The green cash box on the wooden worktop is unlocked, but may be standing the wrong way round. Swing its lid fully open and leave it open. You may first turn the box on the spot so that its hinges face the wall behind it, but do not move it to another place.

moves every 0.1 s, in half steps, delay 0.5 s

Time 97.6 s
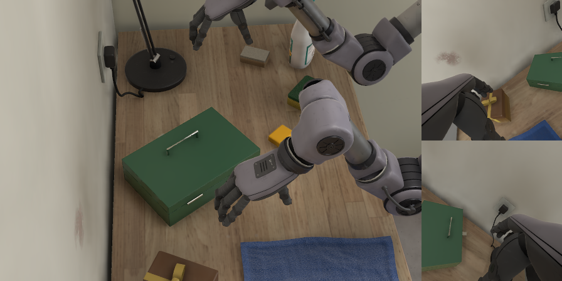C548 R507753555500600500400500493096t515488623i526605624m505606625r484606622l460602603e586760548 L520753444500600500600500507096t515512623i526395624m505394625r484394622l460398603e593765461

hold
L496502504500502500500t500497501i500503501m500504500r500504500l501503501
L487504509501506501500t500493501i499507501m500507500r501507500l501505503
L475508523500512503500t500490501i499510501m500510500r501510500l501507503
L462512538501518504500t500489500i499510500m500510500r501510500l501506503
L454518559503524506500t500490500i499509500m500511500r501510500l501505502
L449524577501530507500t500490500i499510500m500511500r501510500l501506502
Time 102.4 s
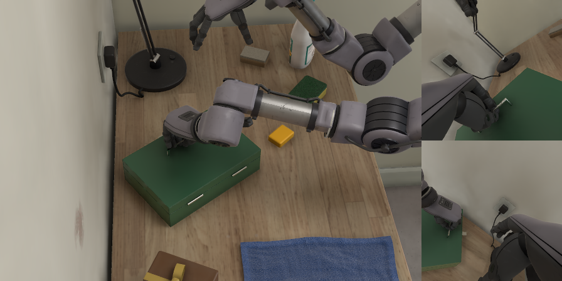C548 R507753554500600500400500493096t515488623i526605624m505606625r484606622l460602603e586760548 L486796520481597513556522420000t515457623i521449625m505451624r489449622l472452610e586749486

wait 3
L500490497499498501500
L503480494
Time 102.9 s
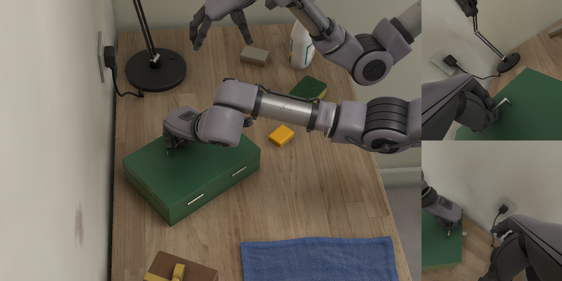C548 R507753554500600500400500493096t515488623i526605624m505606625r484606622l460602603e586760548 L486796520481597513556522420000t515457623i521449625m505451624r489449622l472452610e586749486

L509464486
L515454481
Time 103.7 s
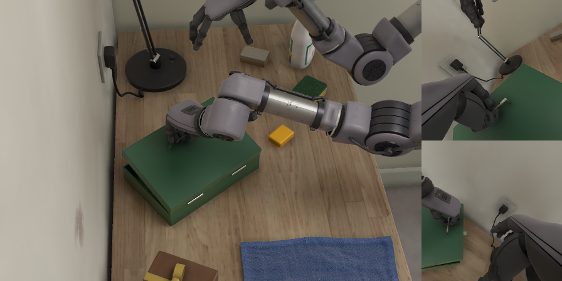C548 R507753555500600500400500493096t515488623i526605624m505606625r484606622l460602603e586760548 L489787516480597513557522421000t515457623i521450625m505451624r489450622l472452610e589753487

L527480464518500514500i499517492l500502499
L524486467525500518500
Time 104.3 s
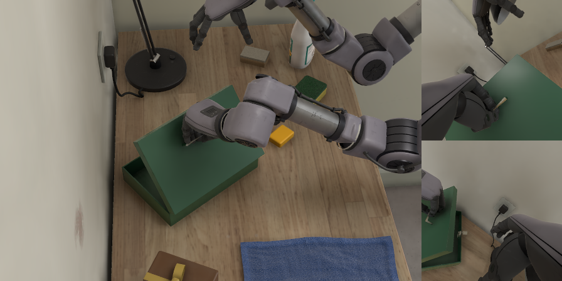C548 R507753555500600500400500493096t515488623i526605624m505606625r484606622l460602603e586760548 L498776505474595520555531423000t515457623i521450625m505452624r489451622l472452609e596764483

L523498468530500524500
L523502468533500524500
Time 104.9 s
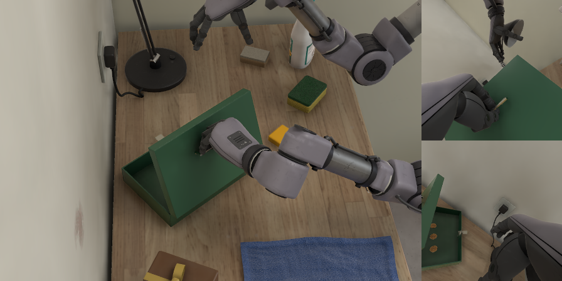C548 R507753555500600500400500493096t515488623i526605624m505606625r484606622l460602603e586760548 L505775497452574547542566438000t515457623i521451625m505452624r489452621l472453609e611780469

L521516473529500520500
L519516477525500518500
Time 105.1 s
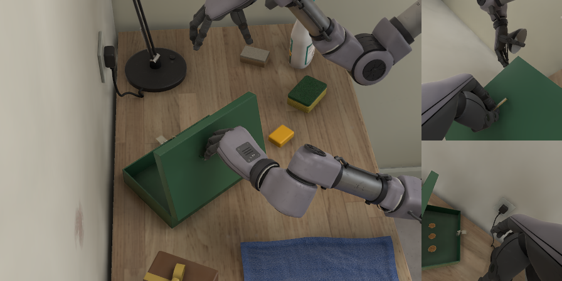C548 R507753555500600500400500493096t515488623i526605624m505606625r484606622l460602603e586760548 L507775494446564555536576446000t515457623i521451625m505452624r489452621l472453609e617783462

L516514482519502515500
L512512484516502512500
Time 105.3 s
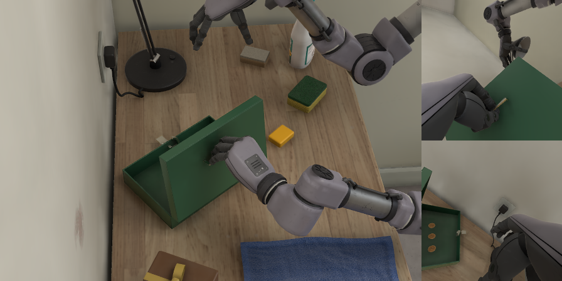C548 R507753555500600500400500493096t515488623i526605624m505606625r484606622l460602603e586760548 L509775491440552561528585454000t515457623i521451625m505452624r489452621l472453609e622785456

L507508490512500508500
L503504494
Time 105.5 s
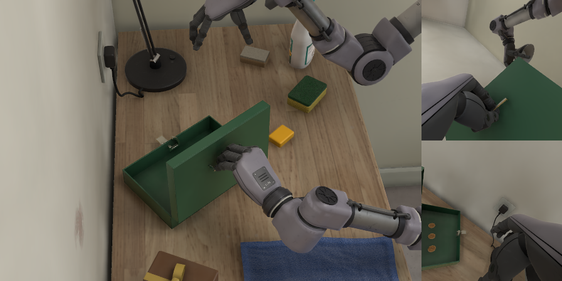C548 R507753554500600500400500493096t515488623i526605624m505606625r484606622l460602603e586760548 L512777488437541566521591464000t515457623i521451625m505452624r489452621l472453609e625786450

L501500499504500502500
hold
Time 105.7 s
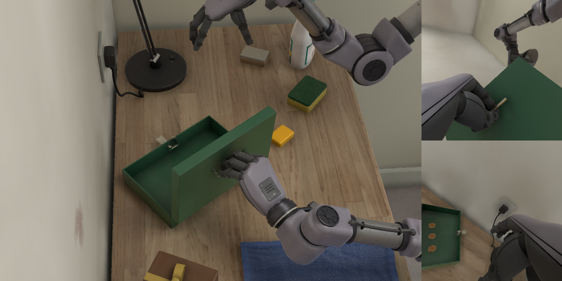C548 R507753554500600500400500493096t515488623i526605624m505606625r484606622l460602603e586760548 L513778486435533568515594470000t515457623i521451625m505452624r489452621l472453609e627786446

hold
L500500500t504480491i499512495m500504498r500503498l500501500
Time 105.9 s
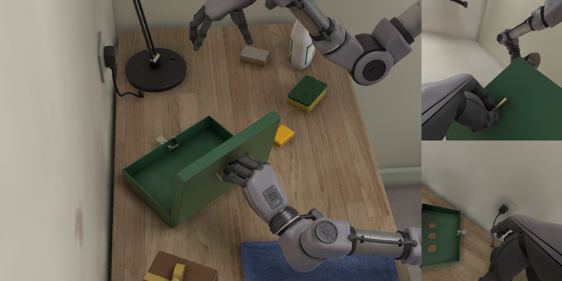C548 R507753554500600500400500493096t515488623i526605624m505606625r484606622l460602603e586760548 L514779484433527569512596474000t515457623i521451625m505452624r489452621l472453609e627786444

Lt501493497i500504498m500501499r500501499
L501500499t500501500i500499500m500499500r500499500l500499500
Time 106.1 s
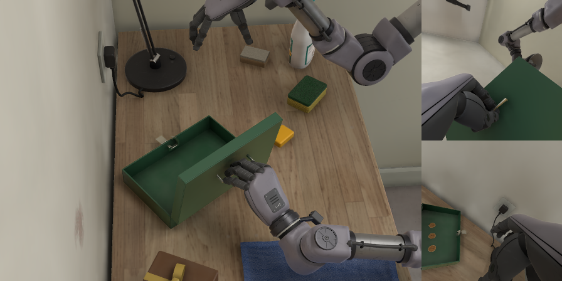C548 R507753555500600500400500493096t515488623i526605624m505606625r484606622l460602603e586760548 L515779484433526570512596475000t515457623i521451625m505452624r489452621l472453609e628786444

L501500499l500498500
L503498497i500499500m500499500r500499500
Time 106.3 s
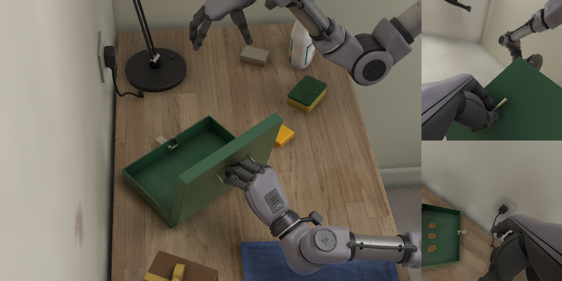C548 R507753554500600500400500493096t515488623i526605624m505606625r484606622l460602603e586760548 L515779484433526570511596476000t515457623i521451625m505452624r489452621l472453609e628786444

L503498497t500499500i500498500m500499500r500499500
L504498496t500501499i500496500m500497500r500497500l499497500
L507496493t501506500i501491501m500491501r499493500l499495500
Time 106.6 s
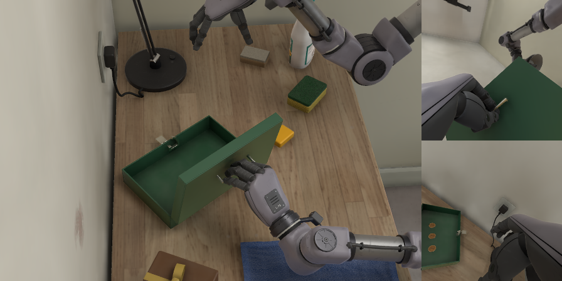C548 R507753554500600500400500493096t515488623i526605624m505606625r484606622l460602603e586760548 L515779484433526570511596476000t514459624i521451624m505452623r489451621l472453609e628786444

L512492486t501511500i501485501m500491501r499491500l497487500
L518490481499502499500t501515499i502481500m500486501r499488500l497483501
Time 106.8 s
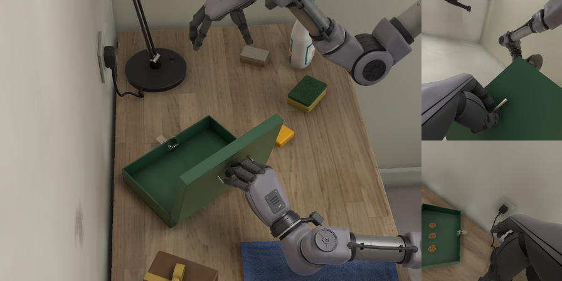C548 R507753554500600500400500493096t515488623i526605624m505606625r484606622l460602603e586760548 L515779484433526570511596476000t514461624i521451624m505451624r489450622l472451609e628786444

L524486473496502496500t501517499i502481500m500486501r499486500l497488500
L530480467490500493500t500512500i501488500m500486501r499490500l497488500
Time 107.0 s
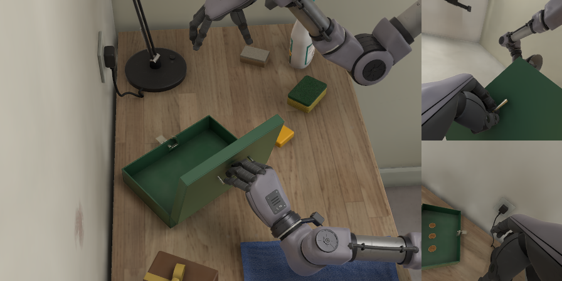C548 R507753555500600500400500493096t515488623i526605624m505606625r484606622l460602603e586760548 L515779484433526570512596476000t514462624i521450624m505450624r489449621l471451609e628786443

L533470465489500491500t500509501i501492501m500487501r499487500l498490500
L531466469488500490500t500506501i501494501m500490500r499488500l498488500
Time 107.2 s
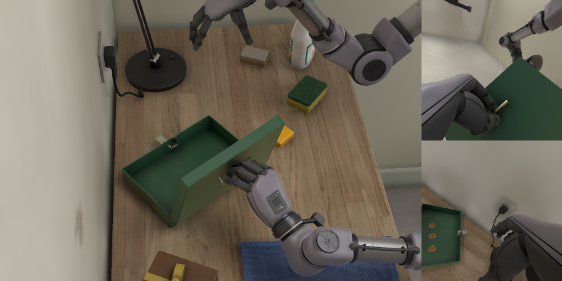C548 R507753555500600500400500493096t515488623i526605624m505606625r484606622l460602603e586760548 L516778483433525570511596476006t515466624i521445625m505445624r489445621l471447609e630786442

L527464473489500491500t500503500i500496500l498492500
L521466478490500493500t499500500
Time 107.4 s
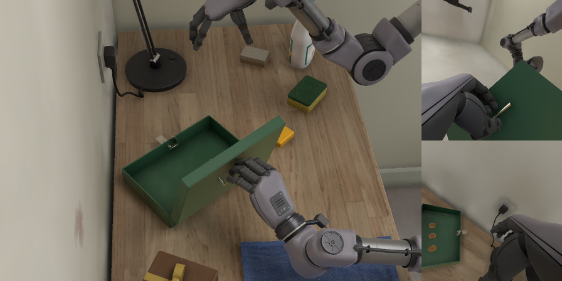C548 R507753555500600500400500493096t515488623i526605624m505606625r484606622l460602603e586760548 L518777481434526570512596475025t515475624i522432625m505437625r488438621l468436610e632786439

L515472484493500495500t500499500m500499500
L509480489494500497500
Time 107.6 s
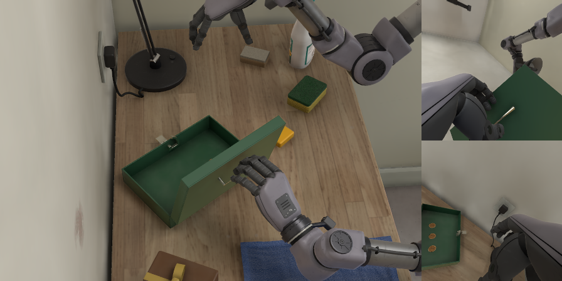C548 R507753554500600500400500493096t515488623i526605624m505606625r484606622l460602603e586760548 L521775477435531569515595472042t515484624i523424625m505428625r487430621l467429610e636786434

L504488496
hold
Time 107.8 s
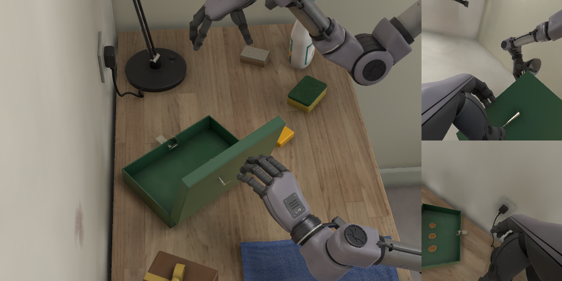C548 R507753554500600500400500493096t515488623i526605624m505606625r484606622l460602603e586760548 L525771474436537568519593467051t515487624i523421626m505421625r486422621l465422610e638785430

L500500500
hold
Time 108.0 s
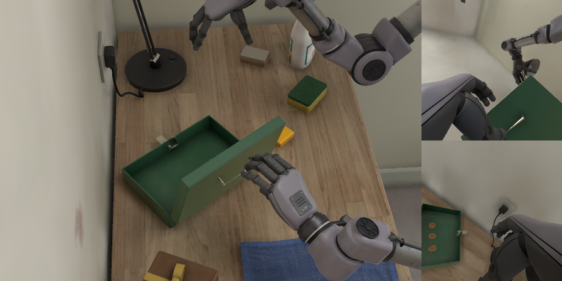C548 R507753554500600500400500493096t515488623i526605624m505606625r484606622l460602603e586760548 L527768471437540566521591464052t515487624i524420625m505420625r486420621l465420610e640784427

hold
hold
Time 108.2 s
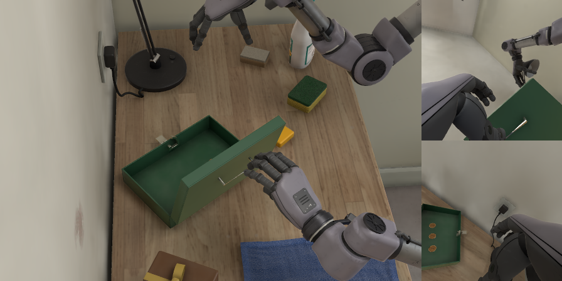C548 R507753554500600500400500493096t515488623i526605624m505606625r484606622l460602603e586760548 L528766470437542566522590463052t515487624i524420625m505420625r486420621l465419610e640784426

hold
hold
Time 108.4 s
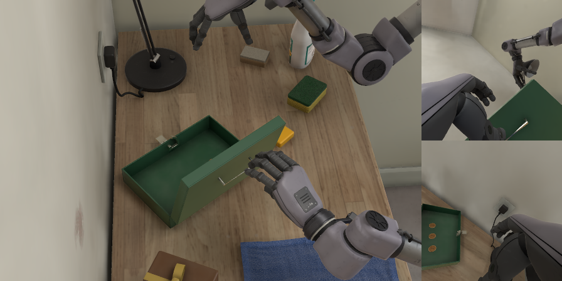C548 R507753555500600500400500493096t515488623i526605624m505606625r484606622l460602603e586760548 L528766470437542566522590463052t515487624i524420625m505420625r486420621l465419610e640784426

hold
hold
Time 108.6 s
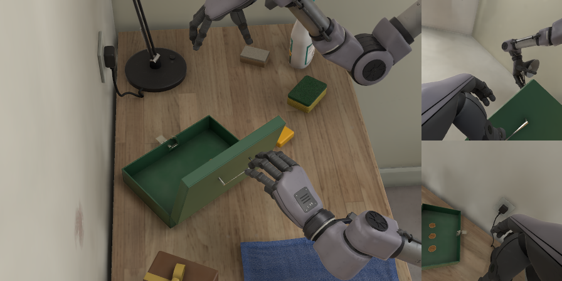C548 R507753555500600500400500493096t515488623i526605624m505606625r484606622l460602603e586760548 L528766470437542566522590463052t515487624i524420625m505420625r486420621l465419610e640784426

hold
hold
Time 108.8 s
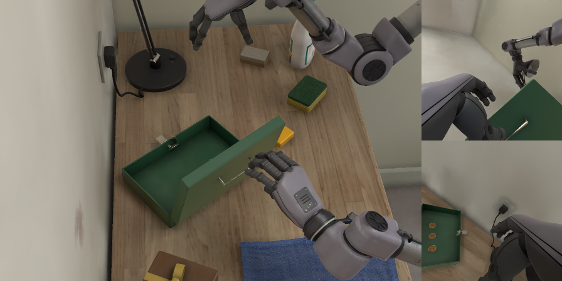C548 R507753555500600500400500493096t515488623i526605624m505606625r484606622l460602603e586760548 L528766470437542566522590463052t515487624i524420625m505420625r486420621l465419610e640784426

hold
hold
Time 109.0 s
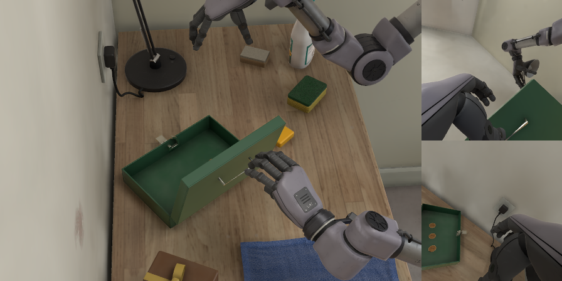C548 R507753554500600500400500493096t515488623i526605624m505606625r484606622l460602603e586760548 L528766470437542566522590463052t515487624i524420625m505420625r486420621l465419610e640784426

hold
hold
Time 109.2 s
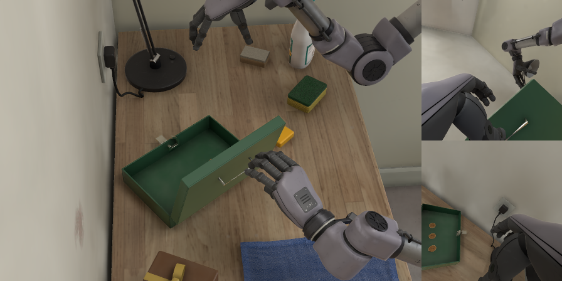C548 R507753554500600500400500493096t515488623i526605624m505606625r484606622l460602603e586760548 L528766470437542566522590463052t515487624i524420625m505420625r486420621l465419610e640784426

done
